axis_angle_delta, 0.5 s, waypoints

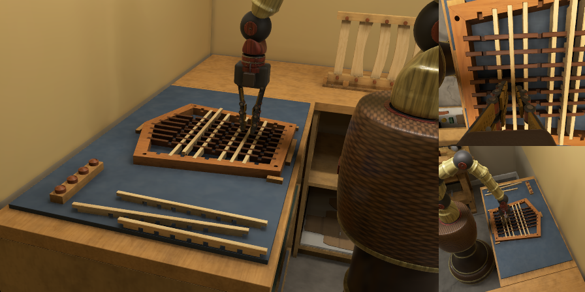R 471 -47 75, 0 -1 -100, 100 6 0, 18. Base. Camera 181 1062 537, 29 -86 -42, -94 -34 4

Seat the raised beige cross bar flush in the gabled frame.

position: 13.0 2.9 1.5; rotation: 0.52 0.15 0.84 0.6
base: 0.0 0.0 0.0
